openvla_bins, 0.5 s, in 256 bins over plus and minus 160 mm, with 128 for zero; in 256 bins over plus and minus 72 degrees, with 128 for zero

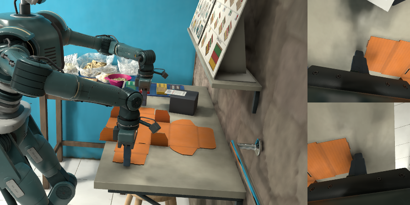R -84 185 1164, -7 94 34, -7 33 -94, 0. L -43 1 1665, -7 94 35, -7 34 -94, 0. Base. Camera 603, 7 -93 -35

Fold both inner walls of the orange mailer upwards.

130 131 139 128 128 128 1 128 137 123 128 128 128 1 128 128 128
